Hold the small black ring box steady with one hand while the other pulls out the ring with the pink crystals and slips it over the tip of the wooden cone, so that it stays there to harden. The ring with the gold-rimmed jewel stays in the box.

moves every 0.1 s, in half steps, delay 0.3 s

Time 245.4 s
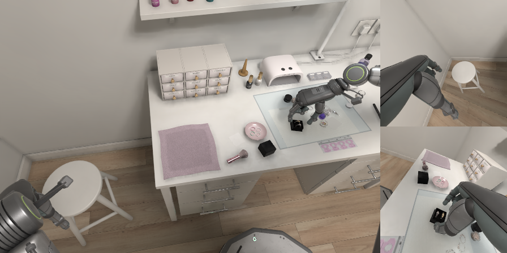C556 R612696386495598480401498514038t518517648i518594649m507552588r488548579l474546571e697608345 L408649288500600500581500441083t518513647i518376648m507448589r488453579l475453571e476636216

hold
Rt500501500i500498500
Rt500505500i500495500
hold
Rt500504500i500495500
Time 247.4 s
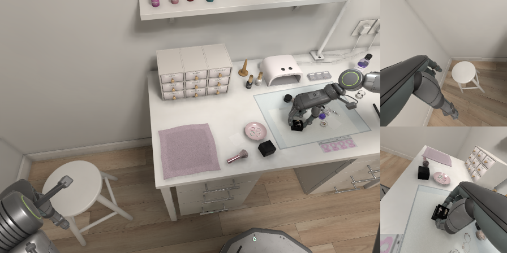C556 R612699386495598480401498514021t518528648i518582649m508552582r488548573l475548566e696611344 L408649288500600500581500441083t518513647i518376648m507448589r488453579l475453571e476636216

Rm500501497r500501497l500501497
hold
Rm500501498r499501497
Rm500501498l500501499 Lt500499500i500504501
R500488498 Lt500496501i500509501
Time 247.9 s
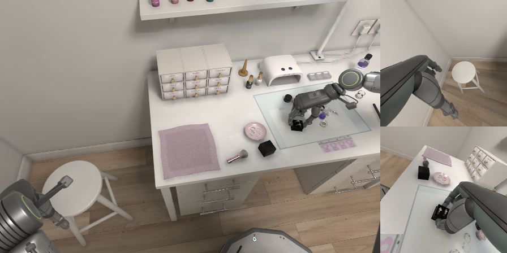C556 R612699386495598480401498514021t518528648i518581649m508552576r489549569l474549561e696611344 L408649288500600500581500441083t518513647i518376648m507448589r488453579l475453571e476636216

R500476498r500502499 Lt500493501i500512501
R500450498 Lt500491501i500512501
R498422498 Lt500490500i500510500
R477408495500504500500 Lt500490500i500510500
R447410490500508500500 Lt500489500i500511500
R411432484500514502500 Lt500489500i500511500
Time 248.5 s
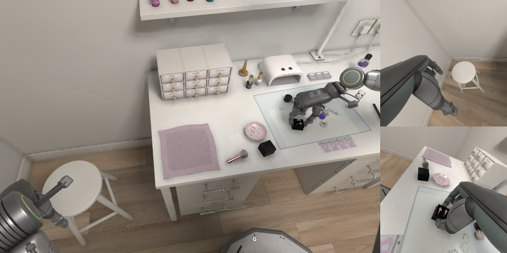C556 R612695386495598480401498514022t518528648i518581649m508553574r488551567l474550560e698606346 L408649288500600500581500441066t518504648i518391649m507448589r488453579l475453571e476636216

R385458483500518502500 Lt500489500i500505500
R369480481500520502500 L503502503502500498500t500490500i500504500
R363492482500522500500 L512506513505502495500t500496500i500507500m500500499r500500499l500500499
R361496481500524500500 L528514533510504490500t500501500i499500500m500499500l501500500
R361496481502524500500 L543524555516506485500t500499500i499500500m500500501
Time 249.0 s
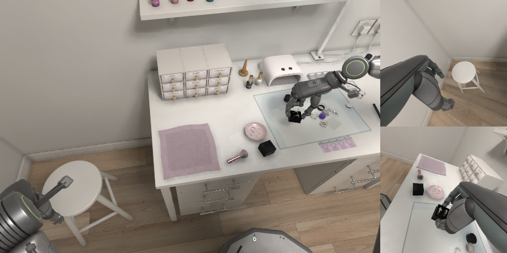C556 R598681384493598480402498522022t518528648i518581649m508553574r488551567l474550560e695606350 L407649288500600500581500441043t518487648i518405649m507448589r488453579l475453571e476636216

R359496481502524500500 L557534576523508480500t500496500i500503500m500500501
R359494481502522500500 L568540589528510477500t501482498i502518498m500500497r500499498l500500498
R359494481500522500500 L573544596528512475500t500499500i501499500m500500499r500500501l499500500
R359494479500522500500 L574544598530512474500t500502500i500494500r500500501
R359496479500522500500 L576546601530512474500m500500502l500500501
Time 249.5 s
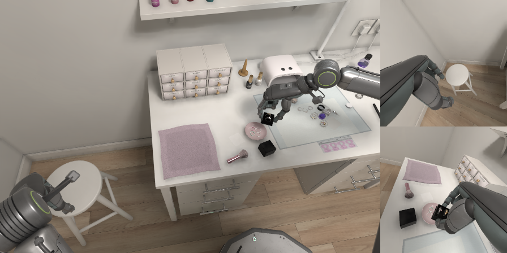C556 R570681381491598482407498537022t518528648i518581649m508553574r488551567l474550560e673632345 L415654298509599509578498438035t518482648i518410649m507448589r488453578l475453571e481638220

R359496479502524500500 L576546601530512474500
R361496479502524500500 L578546601530512474500
R361496479502522500500 L576546599530510474500
R361496479502522500500 L576546601530510474500
R359496479502522500500 L576548601530510474500
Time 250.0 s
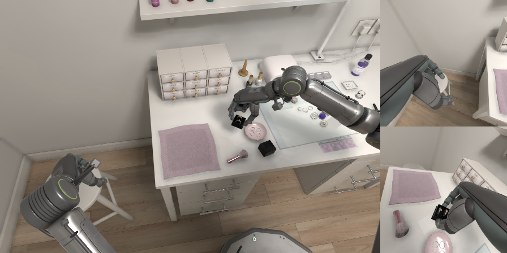C556 R540681378488598483414498552022t518528648i518581649m508553574r488551567l474550560e640650336 L431663320528592526572498431035t518481648i518408649m507448588r488452579l474453571e489640228

R360496477502522500500 L576550601530510474500
R360496477502522500500 L578554599528510475500
R362496477502522500500 L574558590523508480500
R361496479502524500500 L571564577515506487500
R363502480502522500500 L559558556510502494500
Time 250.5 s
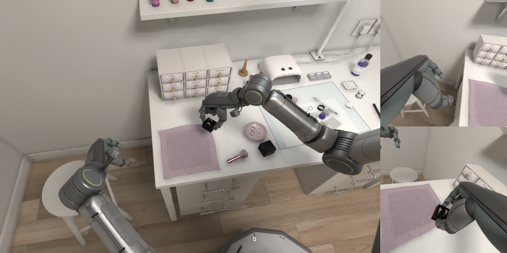C556 R512681374485598485424498564022t518528648i518581649m508553574r488551567l474550560e607655325 L447673342547578541566500425035t518481648i518408649m507448589r488452579l474453571e495639237

R369510481502522500500 L543546536
R393536482502518500500 L527528518
R427562488
R463580492
R486582497502504502500
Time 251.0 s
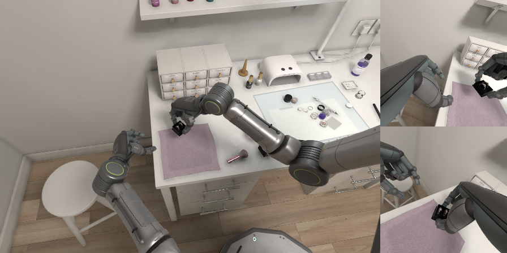C556 R484682371484598488435499576022t518528648i518581649m508553574r488551567l474550560e581651317 L460684356554571546564501423035t518481648i518408649m507448589r488452579l474453571e499637244

R498568500 L502498498
R504548501
R504526501
hold
R502504498t500511498i502489497
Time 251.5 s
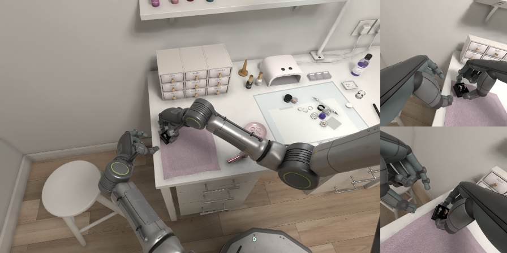C556 R476696369483598489438498578022t518528648i518581649m508553574r488551567l474550560e578650315 L461685357554571546564502423035t518481648i518408649m507448589r488452579l474453571e500637245

R502500498
hold
hold
hold
hold
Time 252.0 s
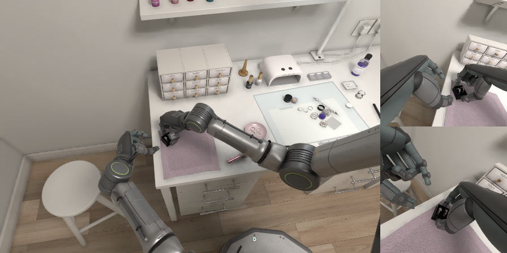C556 R476699370482598489438498578022t518528648i519581649m508553574r488551567l474550560e579650315 L461685357554571546564502423035t518481648i518408649m507448589r488452579l474453571e499637245

L503496497
L503494497
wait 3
Rt500510498i500490498
Rt500504499i500496499
Rt500499500i501500500
Ri501501500
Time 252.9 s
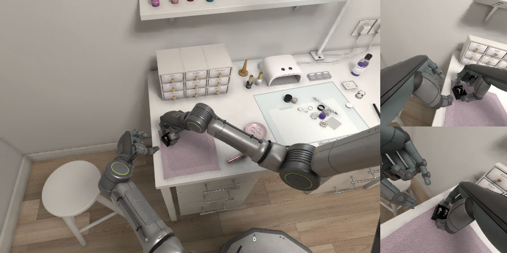C556 R476699370482598489438498578022t518528648i518581649m508553574r488551567l474550560e579651315 L461685356554571546564502423035t518481648i518408649m507448589r488452579l474453571e500637245

hold
Rt500499500i500501500
Rt500498500i500502500
Rt500494500i500506500m500499502r500499502l500499502
Rt500493500i499508500m500499507
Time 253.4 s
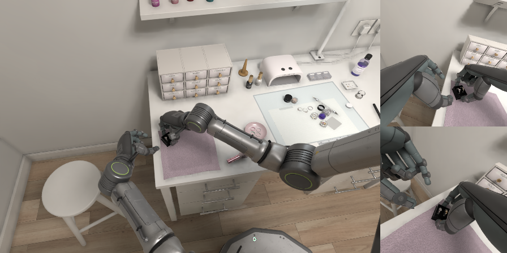C556 R476699370482598489438498578025t518526648i519583649m508553574r488551567l474550560e579651315 L461685356554571546564502423035t518481648i518408649m507448589r488452579l474453571e500637245

Rt500495500m500498509r500498507l501498506
Rm500499509r500499505l501499504
Ri500502500m500500507
Ri500501500r500500502l501498503
R500490498r500500502l501498504
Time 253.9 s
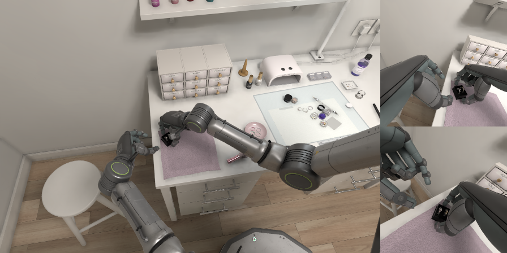C556 R476699370482598489438498578034t518519648i518592649m508551584r488549573l474547566e579651315 L461685356554571546564502423035t518481648i518408649m507448589r488452579l474453571e500637245

R500480498m500500501r500500502
R498460498r500500502l500500502
R495442495500502502500r500500502l500501501
R490442492499504506500r500500502l500501501
R488458487498506508500r500499502
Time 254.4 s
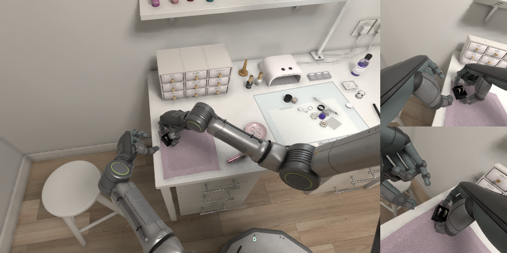C556 R476697370483598489438498578036t518519648i518592649m508552588r488549575l475546570e579651315 L461685356554571546564502423035t518481648i518408649m507448589r488452579l474453571e500637245

R490478490499506506500
R493490492
hold
hold
hold
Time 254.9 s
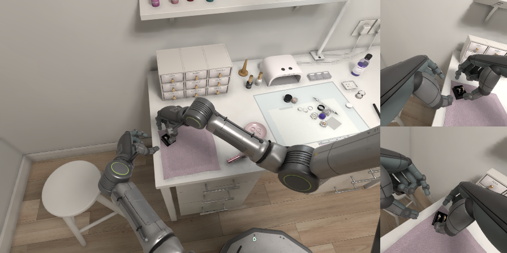C556 R474689368479597489441496581035t518519648i518592649m508552588r488548578l475546571e577650313 L461685356554571546564502423035t518481648i518408649m507448589r488452579l474453571e500637245

hold
Rt500498501i500503501
Rt500491502i500512502
Rt500480501i500522501
Rt500474499i500522499
Rt500478497i500518496
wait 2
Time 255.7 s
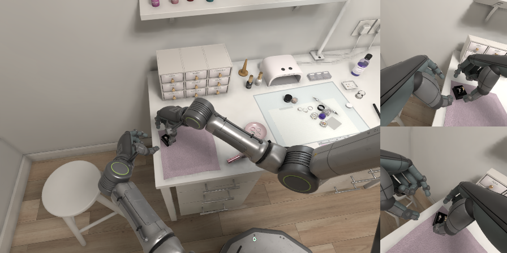C556 R474689368478597489441496581052t518509650i518606651m508552588r488548578l475546571e577650313 L461685356554571546564502423035t518481648i518408649m507448589r488452579l474453571e500637245

hold
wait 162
Rt500507501i500499500 L509506504
Rt500511501i500495500 L518516510
Rt500513501i500493500 L534536524
Rt500511500i500495498 L546552535
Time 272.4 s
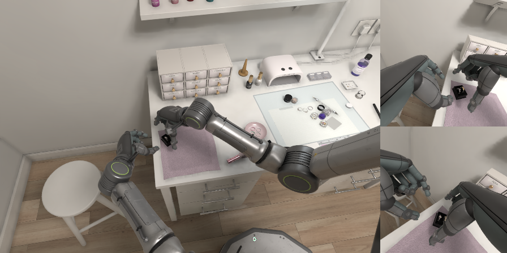C556 R474689368478597489441496581080t518487647i518619649m508552588r488548578l475546571e577650313 L461685356554571546564502423035t518481648i518408649m507448589r488452579l474453571e500637245

Rt500511500 L551558540
Rt500510500i500496499 L547556537
Rt500510495i500494500 L539544529
Rt500511487i500491496 L527532518
Rt501510484i500490490 L516516510
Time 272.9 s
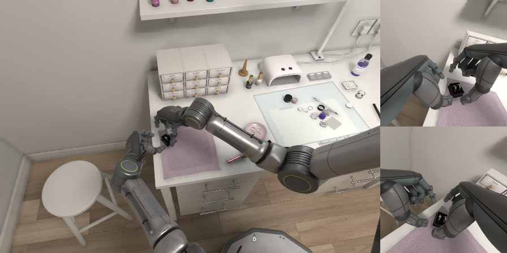C556 R474689368478597489441496581056t518506648i518608649m508552588r488548578l475546571e577650313 L468693363554570546564502423035t518481648i518408649m507448589r488452579l474453571e501633251

Ri501490485
Rt501505492i501491485 L504498499
Rt501507495i501491490
Rt501510497i501491496 Lt500498500i500501500
Rt501509499i501490499 Lt500494500i500505500
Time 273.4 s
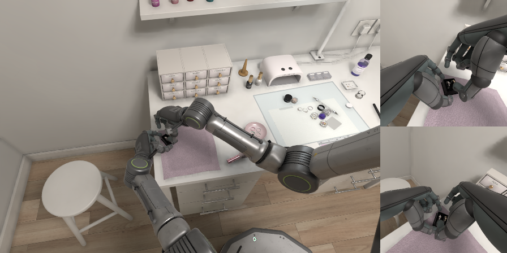C556 R474689368478597489441496581032t519521632i519592636m508552588r488548578l475546571e577650313 L472699366554571546564502423035t518481648i518408649m507448589r488452579l474453571e501630255

Ri501495500
Ri501495500 Li500504500
Rt500499500 Lt499496500i499504500
Rt500500499i500497500 Li499504500
Rt500502500 Lt500496500i500504500
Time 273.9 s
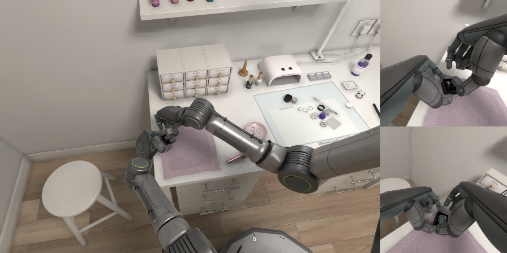C556 R474689368478597489441496581015t520533628i521579630m508552588r488548578l475546571e577650313 L472699366554571546564502423028t518476648i518412649m507448589r488452579l474453571e501630255

Rt500501499i500498499 Lt500496500i500505500
Rt500505498i501493497m500500498r500500498l500500498 Lt500501500i500501500
Rt500502500i500500501m500500501r500500501l501500500 Lt501491498i501509498m500500498r500500499l501500499
Rt500503500i500498500m500500499r500500499 Lt501481495i502518495m500500496r500500496l501500497
Rt500499501i499503501m500500501r500500501l500500501 Lt502473492i503525492
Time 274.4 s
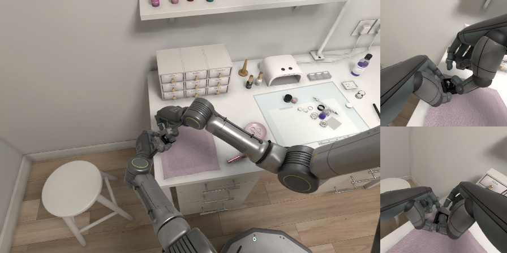C556 R474689368478597489441496581010t520535627i521574629m508552588r488548578l474547570e577650313 L472699366554571546564502423023t518472648i518416649m507448588r488452579l474453571e501630255

Lm500500496r500500496l501500497
Rt500499501 Lt502474493i504525493m500500496r500500497l501499497
Lm500500496r500500497
Lm500500496r500500497l500500497
Lm500500496r500499497l500500497
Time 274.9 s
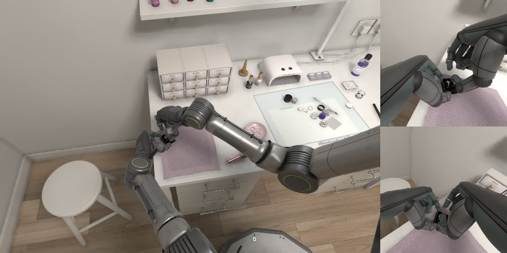C556 R474689368478597489441496581010t520536628i521575629m508551588r488548578l474546571e577650313 L472699366554571546564502423019t518470647i518418648m508448583r488453574l475453567e501630255

hold
Lm500500497r500499497l500499498
hold
Lm500499498r499499498l500499498
L503498497
hold
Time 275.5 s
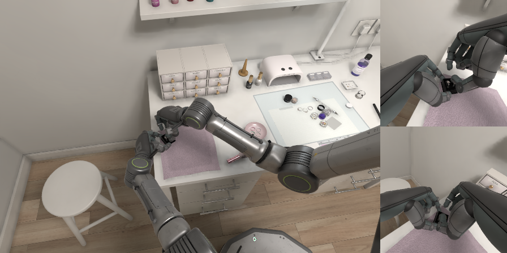C556 R474689368478597489441496581009t520536628i521575629m508551588r488548578l474546571e577650313 L472699366554571546564502423019t518470648i518418649m508448576r489451568l474452562e501630255

L503500497t503475493m500499499r500498499l500499499
hold
hold
L503498497
R500504498
R500510498
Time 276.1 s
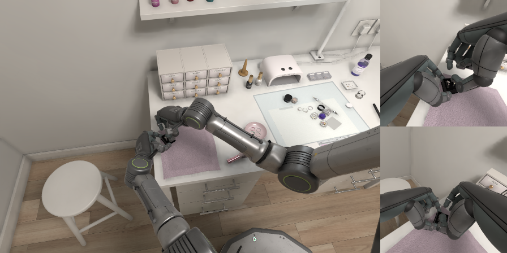C556 R474689368478597489441496581009t520536628i521575629m508551588r488548578l474546571e577650313 L472700366554571546564502423020t518470648i518418649m508446574r488449567l474450560e500630255

R500518498
R502524498
R503528497
R503528497
R501524496
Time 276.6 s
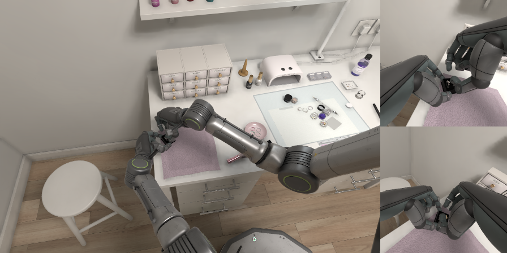C556 R474691368478597489441496581009t520536628i521575629m508551588r488548578l474546571e577650313 L472700366554571546564502423020t519470648i518418649m508446574r488449567l474450560e500630255

R498518498
R500512498
hold
hold
hold
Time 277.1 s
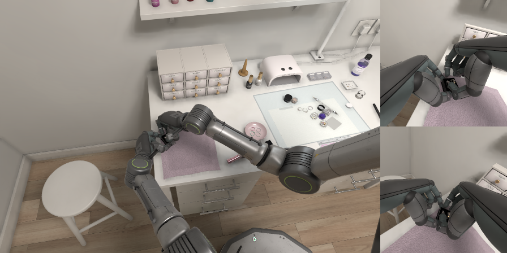C556 R474696368479597489441496581009t520536628i521575629m508551588r488548578l474546571e578650313 L472700366554571546564502423020t519470648i518418649m508446574r488449567l474450560e500630255

hold
R500502498
R498506498
R498514500
R498520500500502500500
R498520500
R498516498
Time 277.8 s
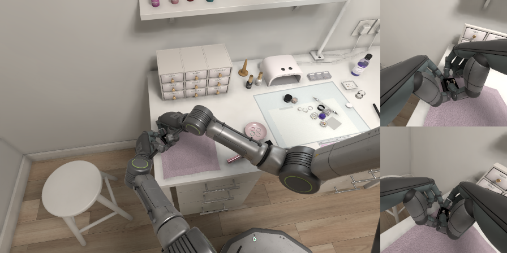C556 R474698368478597489441496581009t520536628i521575629m508551588r488548578l474546571e578650313 L472700366554571546564502423020t519470648i518418649m508446574r488449567l474450560e500630255

hold
hold
Rt500499501i500501501
Lt503474492i503526492
R502508498
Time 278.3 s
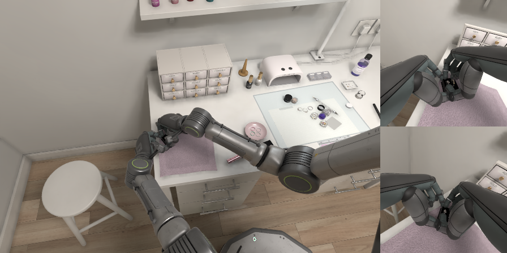C556 R473700368478597489442496581009t521536627i521575629m508551588r488548578l474546571e577650313 L472700366554571546564502423020t518470648i518418649m508446574r488449567l474450560e500630255

Rt500499502
hold
R504504499 L502494498
R504498499t499498502i499501501 L502488498
R502492498 L502484498
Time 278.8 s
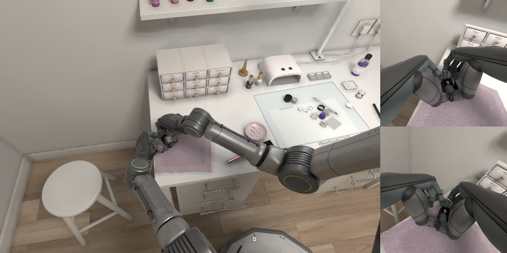C556 R473700368478597489442496581009t521536627i521575629m508551588r488548578l474546571e577650313 L472700366554571546564502423020t517469647i517418649m508446574r488449567l474450560e500630255

R503488497t499498502 L502478498
R503488497 L502478498
Ri500501500
hold
hold
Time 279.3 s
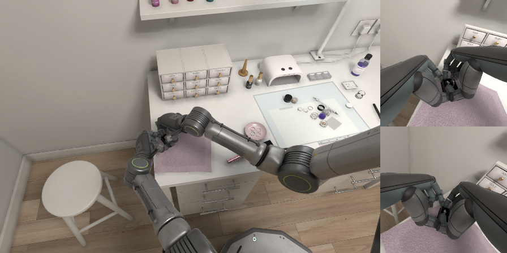C556 R473698368478597489442496581010t521536628i521576630m508551588r488548578l474546571e577650313 L472699366554571546564502423020t516470647i517418649m508446574r488449567l474450560e502631254

hold
R503504495t500500501i500499500
R506502491t500502499i500498499
Rt501509496i502491496m500500498r500500498l501500498
Rt502517492i503484492m500500496r500500496l501501497
Rt502520489i504481489
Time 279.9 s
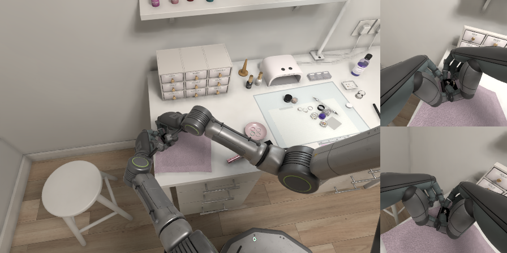C556 R473697368478597489442496581008t521537628i521575629m508551588r488548578l474546571e577650313 L472697366554571546564502423020t515470647i517418649m508446574r488449567l474450560e502632254

Rm500500496r500500496l501501497
R501494496t502521489i504480489m500500496r500500497l501501497
R501484496m500500496r500500497
R501478496m500500496r500501497l500500497
R501476496i504479487m500500496r500501497l500500497
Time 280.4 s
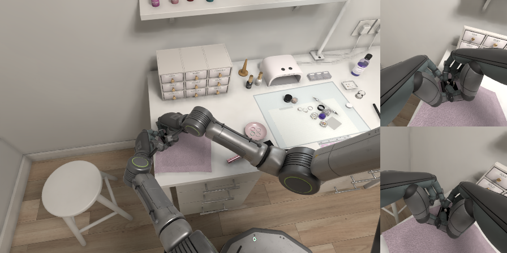C556 R474698367478597489442496581004t521540627i521573629m508552583r489548574l475548567e578650312 L472697366554571546564502423020t516469647i517418649m508446574r488449567l474450560e502632254

R500480498500500502500 L503500495498500500500
Rm500501497r499501497l500501498
hold
R500496498t503517491i503484492m500501498r499501498
Rt502512495i502490496m500501499r500502499l500501499
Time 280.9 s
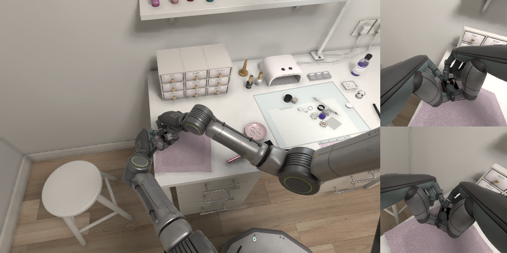C556 R474694367478597489442496581000t521545625i522567627m508552577r489549569l475548562e577650312 L472697366554571546564501423020t518470648i517418649m508446574r488449567l474450560e502632254

Rt502513494i502489495r500502499
Rt499496503i499504504m500499514r500498511l501497510
Rt499491503i498508504
Rt500488503i498512503
Rt500489501i499510501l500500502
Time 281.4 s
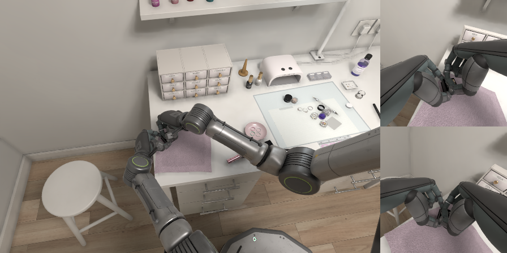C556 R473694367478597489442496581000t521549625i523563626m508552578r488550569l474548563e577650312 L472697366554571546564501423020t518470648i517418649m508446574r488449567l474450560e502632254

Ri499506500r500500501
Rt500497500
hold
R500500498
R500504500
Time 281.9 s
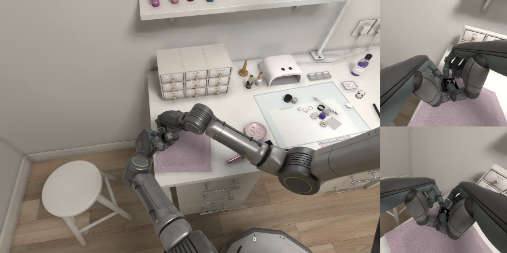C556 R474694367478597489442496581010t521536628i521576630m508552589r488548579l475546571e577650312 L472697366554571546564501423020t518470648i517418649m508446574r488449567l474450560e502632254

R500506500500498500500
R500508502
R500508502 Lt501473492
R500504500500498500500
hold
hold
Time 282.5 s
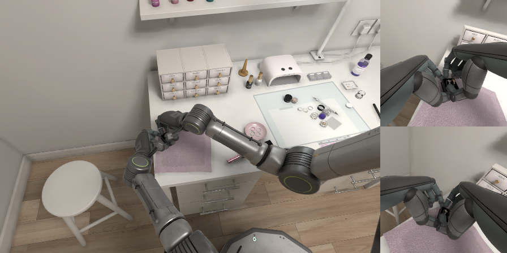C556 R473696367478597489441496581010t521536628i521576630m508552589r488548579l475546571e577650313 L472697366554571546564501423020t518470648i517418649m508446574r488449567l474450560e502632254

hold
R504500499
R509502498
R509506498
R504510499
R502508498
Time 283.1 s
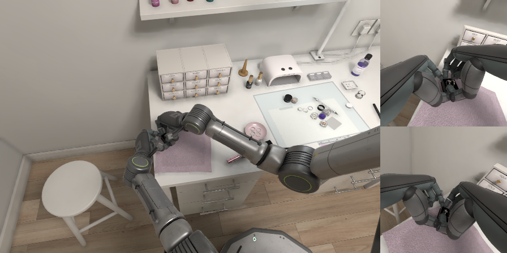C556 R473696368478597488441496580010t521536628i521576630m508552589r488548579l475546571e578650313 L472697366554571546564501423020t517470648i517418649m508446574r488449567l474450560e502632254

hold
L500494498
Rt499502500i500498500
Rt500505500i501495500
hold
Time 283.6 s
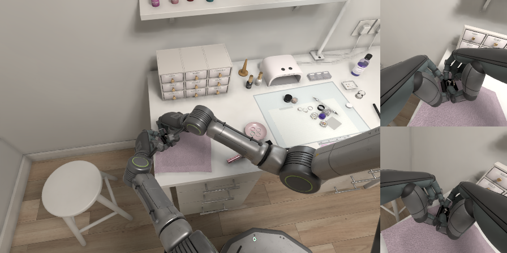C556 R474698368478597488441496580010t521536628i521576629m508552589r488548579l475546571e578651313 L472698366554571546564501423020t516470648i517418649m508446574r488449567l474450560e502632254

Ri501495500
Rt500500499i500497498m499500499
Rt501509495i502489494m500500497r500500497l500501498
Rt502518490i504482489m500500496l501500497
Rt502521489i504480488m500500496r500500496l501501497
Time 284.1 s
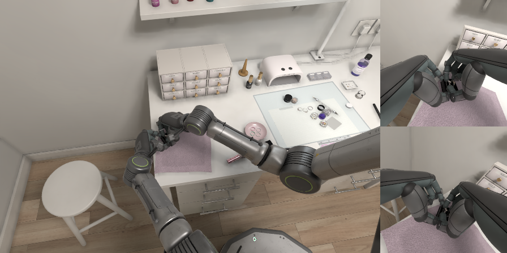C556 R474698368478597488441496580005t521539627i522572630m508552588r488548579l475546571e578651313 L472697366554571546564501423020t515470647i517418649m508446574r488449567l474450560e502631254

Rt502522489i504479488m500500496r500500497l501501497
Rm500500496r500500497l501501497
Rm500500496r500500497l500500497
Rt502522488m500500496r500501497l500500497 Lt505473492
Rm500500496r500501497
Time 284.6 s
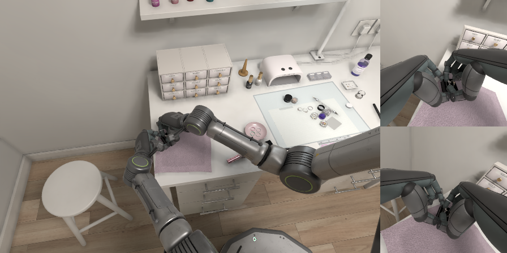C556 R474698368478597488441496580004t521540627i523571630m508552582r488548574l475548566e578651313 L472697366554571546564501423020t515470648i517418649m508446574r488449567l474450560e502631254

Rm500500497r500501497l500501497
Rm500501497r500501497
R500498498
R500494498m500501498r500501498l500501499
R500490498
